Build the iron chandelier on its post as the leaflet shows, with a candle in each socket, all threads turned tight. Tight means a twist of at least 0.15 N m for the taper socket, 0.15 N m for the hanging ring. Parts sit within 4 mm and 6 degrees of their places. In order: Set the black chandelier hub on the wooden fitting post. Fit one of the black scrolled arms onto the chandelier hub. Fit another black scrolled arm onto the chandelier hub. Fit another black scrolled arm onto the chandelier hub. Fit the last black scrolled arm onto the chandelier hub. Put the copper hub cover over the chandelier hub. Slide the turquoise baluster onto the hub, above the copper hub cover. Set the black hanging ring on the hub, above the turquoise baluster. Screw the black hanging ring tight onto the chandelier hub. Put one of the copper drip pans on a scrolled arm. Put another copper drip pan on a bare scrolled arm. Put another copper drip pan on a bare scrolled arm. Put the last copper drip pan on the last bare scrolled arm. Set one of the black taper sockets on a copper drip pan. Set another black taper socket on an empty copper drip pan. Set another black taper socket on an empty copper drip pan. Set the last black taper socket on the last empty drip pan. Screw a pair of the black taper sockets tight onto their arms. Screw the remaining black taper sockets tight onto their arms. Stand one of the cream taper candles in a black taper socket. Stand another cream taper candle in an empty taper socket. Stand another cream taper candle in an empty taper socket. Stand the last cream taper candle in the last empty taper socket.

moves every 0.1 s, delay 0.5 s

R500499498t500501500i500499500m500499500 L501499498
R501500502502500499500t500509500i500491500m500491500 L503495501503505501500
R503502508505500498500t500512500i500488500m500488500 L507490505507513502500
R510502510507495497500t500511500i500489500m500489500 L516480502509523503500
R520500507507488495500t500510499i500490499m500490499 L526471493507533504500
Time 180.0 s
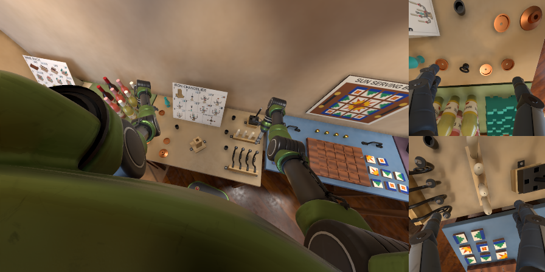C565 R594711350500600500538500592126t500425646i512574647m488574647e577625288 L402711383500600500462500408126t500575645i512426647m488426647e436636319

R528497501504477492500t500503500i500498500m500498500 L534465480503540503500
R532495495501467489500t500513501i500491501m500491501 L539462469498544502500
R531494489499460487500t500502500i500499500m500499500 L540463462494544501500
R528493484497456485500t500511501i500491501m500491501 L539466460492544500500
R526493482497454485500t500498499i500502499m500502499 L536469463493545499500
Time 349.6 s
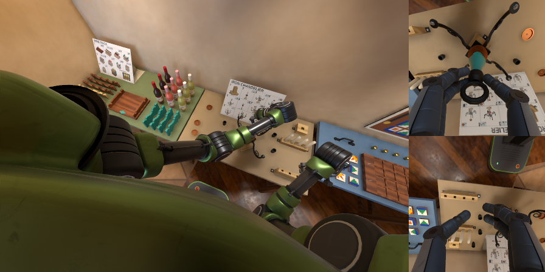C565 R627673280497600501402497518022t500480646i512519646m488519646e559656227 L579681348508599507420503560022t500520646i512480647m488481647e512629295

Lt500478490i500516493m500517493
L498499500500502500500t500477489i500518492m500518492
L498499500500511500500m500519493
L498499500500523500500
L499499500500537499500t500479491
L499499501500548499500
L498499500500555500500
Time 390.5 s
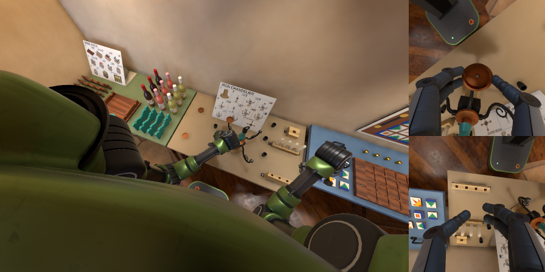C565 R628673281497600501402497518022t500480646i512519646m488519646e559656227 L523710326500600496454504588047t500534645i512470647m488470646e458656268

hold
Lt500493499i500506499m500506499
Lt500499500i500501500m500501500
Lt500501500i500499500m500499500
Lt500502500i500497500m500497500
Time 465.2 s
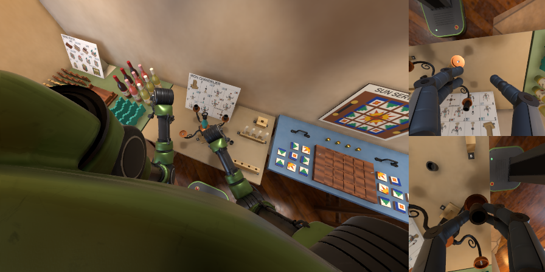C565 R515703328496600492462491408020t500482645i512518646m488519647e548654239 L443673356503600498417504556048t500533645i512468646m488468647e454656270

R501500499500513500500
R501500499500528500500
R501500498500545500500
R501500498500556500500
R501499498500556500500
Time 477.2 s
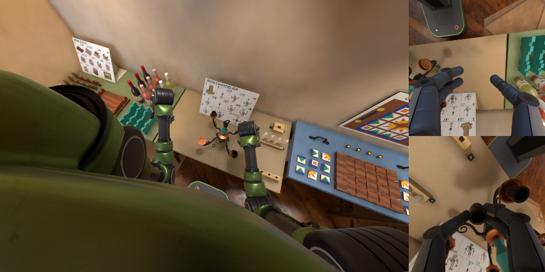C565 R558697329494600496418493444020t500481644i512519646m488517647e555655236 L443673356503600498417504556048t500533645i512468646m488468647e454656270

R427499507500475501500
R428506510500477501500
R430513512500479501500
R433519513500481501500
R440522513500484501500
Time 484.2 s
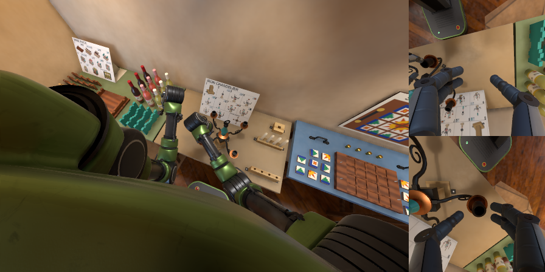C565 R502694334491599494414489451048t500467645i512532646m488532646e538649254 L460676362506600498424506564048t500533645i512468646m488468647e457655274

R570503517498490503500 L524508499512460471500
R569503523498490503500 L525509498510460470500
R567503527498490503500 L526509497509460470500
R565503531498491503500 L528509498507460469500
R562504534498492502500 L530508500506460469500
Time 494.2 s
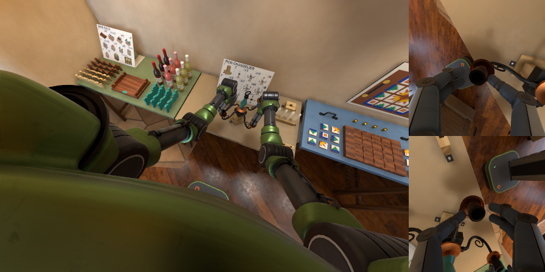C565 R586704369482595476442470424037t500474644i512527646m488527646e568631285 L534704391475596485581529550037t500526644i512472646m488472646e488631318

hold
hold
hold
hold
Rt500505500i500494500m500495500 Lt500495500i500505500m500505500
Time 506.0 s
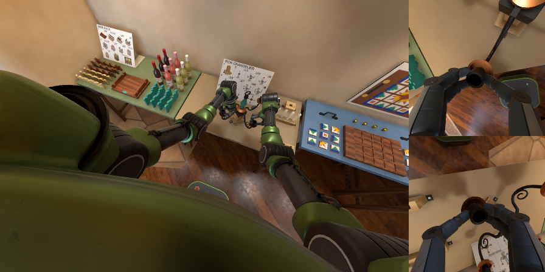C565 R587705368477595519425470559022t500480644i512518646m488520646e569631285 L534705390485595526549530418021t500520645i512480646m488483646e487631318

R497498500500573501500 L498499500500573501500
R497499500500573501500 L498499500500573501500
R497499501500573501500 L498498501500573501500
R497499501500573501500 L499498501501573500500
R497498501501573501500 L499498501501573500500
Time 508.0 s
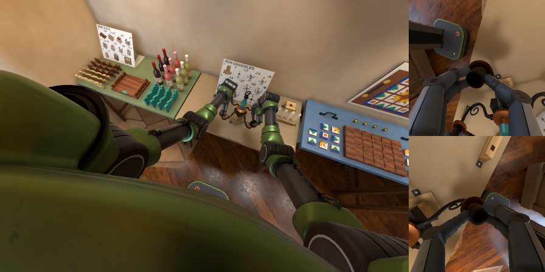C565 R586706369501596471506471405021t500480644i512518646m488520646e569630285 L534706391490596472528529591021t500520645i512480646m488483646e488630318

Rt500516494i500487495m500484494 Lt500483493i500515494m500513495
Rt500506499i500496499m500494499 Lt500494498i500505498m500504498
Rt500499500i500501500m500501500 Lt500501500i500499500m500499500
Rt500498500i500502500m500502500 Lt500502500i500498500m500498500
Rt500497500i500503500m500503500 Lt500503500i500497500m500497500
Rt500497500i500504500m500504500 Lt500503500i500496500m500496500
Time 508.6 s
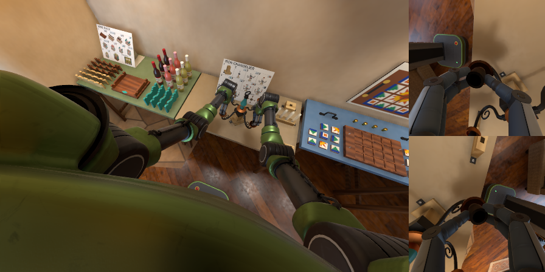C565 R587705369499596471497471404024t500479645i512519646m488520647e569630285 L534705391488596474538529588023t500521645i512480647m488482646e488630318

Rt500497500 Lt500505500i500495500m500492500
Lt500505500
Ri500503500m500503500 Lt500503500m500495500
Rt500498500i500503500
R500499498500498500500t500498501 L500499499500498500500
R499499498500487500500 L499499499500486500500
R498499498500473500500 L498499499501472500500
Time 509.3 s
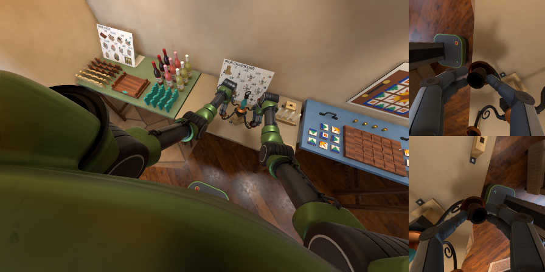C565 R587705369499596471497471404032t500475645i512523646m488525647e569630285 L534705391488596473538529588036t500527645i512474647m488475646e488630319

R497499498500455500500 L497499498501454500500
R497499498500441500500 L497499498500441500500
R497499497501433501500 L496499498500433500500
R497499497501430501500 L497499499501430500500
R497499497501429501500 L497499498501429501500
R498498497500428501500 L497499498501429501500
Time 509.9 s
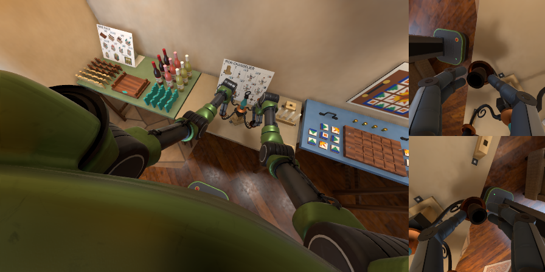C565 R587705369504595471514470406037t500472646i512526646m488527647e569630285 L534705391493596471521529593038t500528645i512473647m488473646e488630318

R498498497500428501500 L498499497500429501500
R499499497500428501500 L498499497500428501500
R499499496500429501500 L498499497500428501500
R500499496500429501500 L498498497500428501500
R500499496499429500500 L499498496500429501500
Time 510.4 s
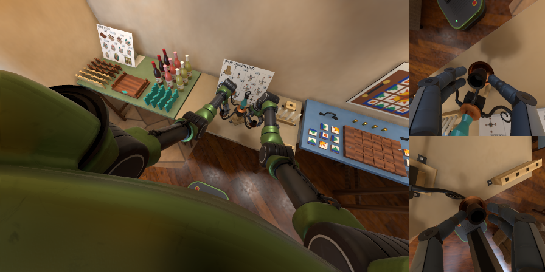C565 R586706369527595486585470456037t500472646i512526646m488527647e569631284 L534705391520595478437530571038t500528645i512473647m488473646e488630318

R501499496499429500500 L500499496500429500500
R501499497499428500500 L500499496499429500500
R501498497499428500500 L500499497499429500500
R501498498499428500500 L500499497499428500500
R501499498499429500500 L501499497499428500500
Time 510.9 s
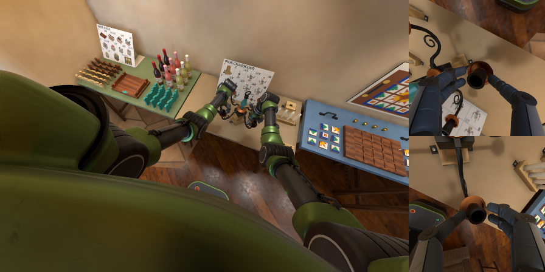C565 R587705368525595516582470549037t500472646i512526646m488527647e569631284 L534705391529596505406530483038t500528645i512473647m488473646e488630319

R502499498499429500500 L501499497499428500500
R502499498499428500500 L501499498499428500500
R502499499500428500500 L501499498500429500500
R501499499500428499500 L501499499500429500500
R501499500500428499500 L501499499500428499500
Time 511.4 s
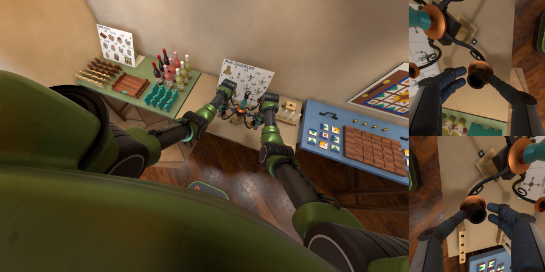C565 R587705369501595530502470595037t500472646i512526646m488527647e569630285 L534705391512595527464530412038t500528645i512473647m488473646e488630319

R501499500500430499500 L502498499500430499500
R501499500500438499500 L501498499500437499500
R501499500500449499500 L501499500500448499500
R500499499501466499500 L500499499500466499500
L500499499
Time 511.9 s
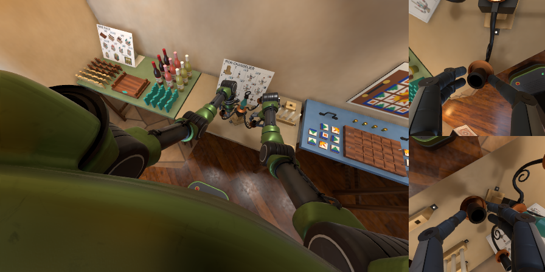C565 R587705369475595516420470552037t500472646i512526646m488527647e569630285 L534706391482595524556530423038t500528645i512473647m488473646e488630319

hold
hold
R499499499500500500500
hold
hold
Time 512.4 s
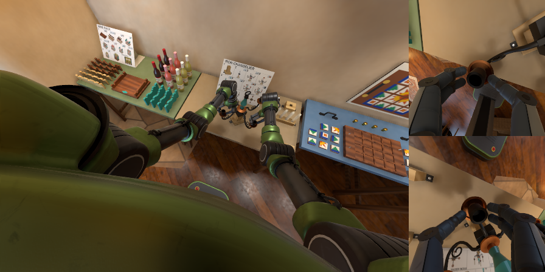C565 R588705369471596495406471484037t500472646i512526646m488527647e569630285 L534705391471596506594529482038t500528645i512473647m488473646e488630318

hold
Rt500505500i500496501m500494500 Lt500496500i500505500m500504500
hold
Rt500505500i500496500m500494500 Li500505500m500504500
Rt500505500i500494500m500494500 Lt500496500i500505500m500504500
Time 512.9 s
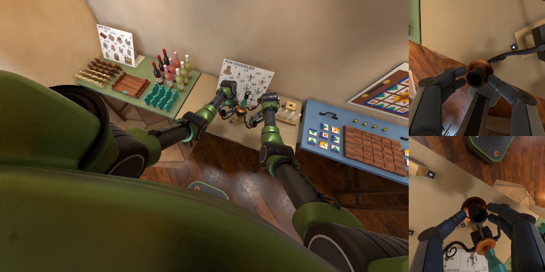C565 R587705369472596494406471480037t500472646i512526646m488527647e569630285 L535705391472596505595529485038t500528645i512473647m488473646e488630318

Rt500505500i500494500m500494500 Lt500496500i500505500m500504500
Rt500500499m500494500 Li500505500m500504500
Rt500506498i500496498m500496498 Lt500501501i500501500m500504501
Rt500515494i500490495m500489495 Lt500502500m500504500
Rt500524490i500484493m500483493 Lt500495498i500505498m500502499
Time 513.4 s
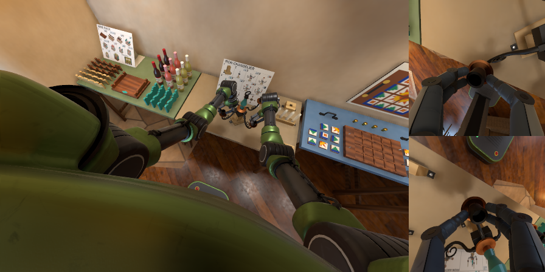C565 R587705369472596494406471481027t500477646i512522647m488521647e569630285 L535705391472596505595529485029t500524645i512479647m488477646e488630318

Rt500525489i500482493m500482493 Lt500485495i500512496m500508497
R500498498m500482493 Lt500481493i500515495m500511496
Lm500511496
R500498497500507500500t500522490 L499498498500507500500m500512496
R499498497500520500500 L499498497500520500500i500515495m500513495
R499498496500537500500 L498498497500537500500t500483494
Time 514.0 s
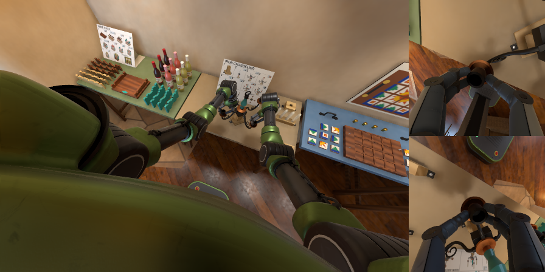C565 R587706369472596494406471481022t500480645i512520646m488518646e569630285 L534705391472596505595529485025t500523645i512481647m488481647e488630318

R499498495500552500500 L498498496500552500500
R498498495500563500500 L497498496500563500500t500482493i500516494m500513495
R498498495500568500500 L497498496500568500500
R497498496500570500500 L496498496500570500500t500479491i500518493m500515494
R497498497500571500500 L496498497500571500500t500477490i500519492m500517493
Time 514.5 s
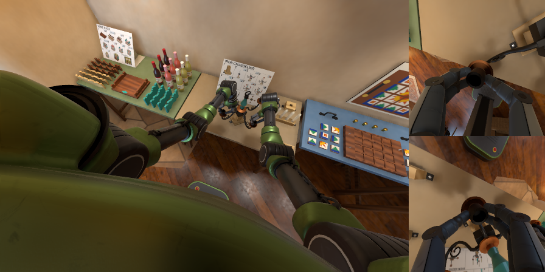C565 R587706369471596499404471498021t500480644i512520646m488518646e569631284 L534706390473596510590529468022t500521644i512482646m488481646e488631318

R497498498499571500500 L496498497499571500500
R496498499499571500500 L496498498499571500500t500478491
R496498500500571501500 L497498499499571501500
R496498500500571501500 L497498499500571501500
R496498501500571501500 L497498499500571500500
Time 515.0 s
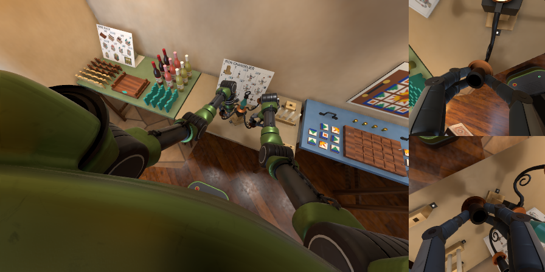C565 R587706368482595524442470576021t500480644i512520646m488518646e568631284 L534706390492595529527530409022t500521644i512482646m488481646e487631318

R497498502500571500500 L497498500500571500500
R497498503501571500500 L498499500500571500500
R497499503501571500500 L498499501500571501500
R497498503501571501500 L499498501501571501500
R498498504501572501500 L499498501501571500500
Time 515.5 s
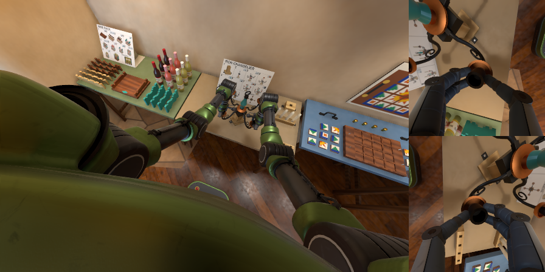C565 R586706368511596527533471590021t500480644i512519646m488518646e569630285 L533706391520596522437529428022t500521644i512482646m488481646e488630319

R499498504502572501500 L500498501501572500500
R500499503502571500500 L500499501500572500500
R500499502501571500500 L501499501501571500500
R500499502501571500500 L501498500501571500500
R501498501501571500500 L501498500501571500500
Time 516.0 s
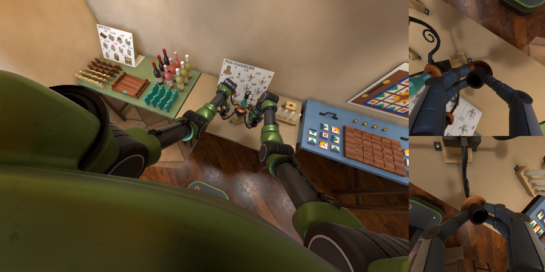C565 R586706369529596505593470521021t500480644i512519646m488518646e569629286 L533706391529596495405529514022t500521644i512482646m488481646e488629319

R501498501501571500500 L501498499501571500500
R502498500501566500500 L501498499500566499500
R501498499501558499500 L501498499500558499500
R501498499501543499500 L500498499500542499500
Rt500522491i500481492m500482492 L499498499501525499500
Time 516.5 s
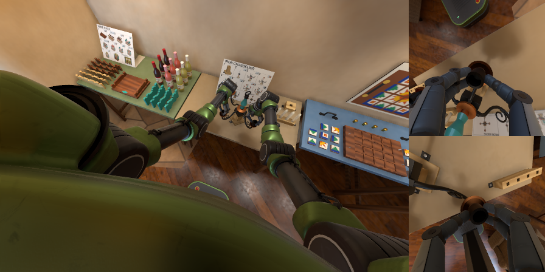C565 R587706369520595478567470432021t500480644i512520646m488518646e569629286 L534706391511596473462530588022t500521644i512482646m488481646e489630319

R500498498500511500500
hold
hold
hold
Rt500516494i500486495m500486495 Lt500484494i500515495m500513495
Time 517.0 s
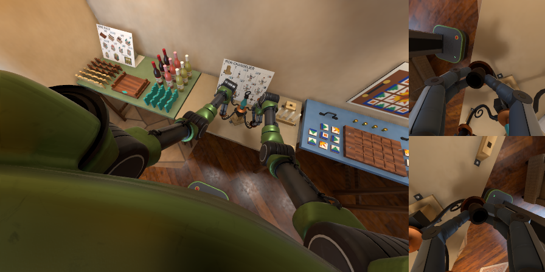C565 R587706370500596471503471404021t500480644i512520646m488518646e569630285 L534706391490596473531529590022t500521644i512482646m488481646e488630318

Rt500506499i500495499m500495499 Lt500494499i500505499m500505499
Rt500499500i500501500m500501500 Lt500501500i500499500m500499500
Rt500498500i500502500m500502500 Lt500502500i500498500m500498500
R499499499t500497499i500503499m500503499 L499499498t500503500i500497500m500497500
Rt500497500i500504500m500504500 Lt500503500i500496500m500496500
Rt500495500i500505500m500508500 Lt500503500
Rt500497501m500506500 Li500496500m500496500
Rt500497501 Li500496500
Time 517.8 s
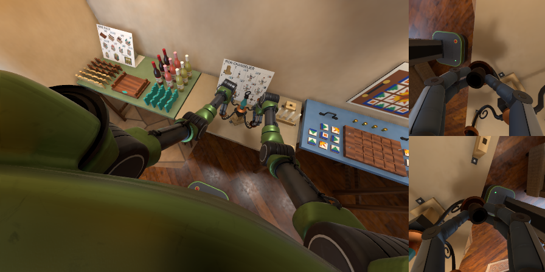C565 R587706370499596471500471404025t500478645i512521647m488519647e569630285 L534706392489596474534528589026t500523645i512480647m488480646e488630318

hold
R499499498500498500500 L499499498500498500500t500501501m500498500
R499499498500486500500 L499499498500486500500m500499500
R498499498500470500500 L498499498500470500500
R497498498500451500500 L497499499500451500500
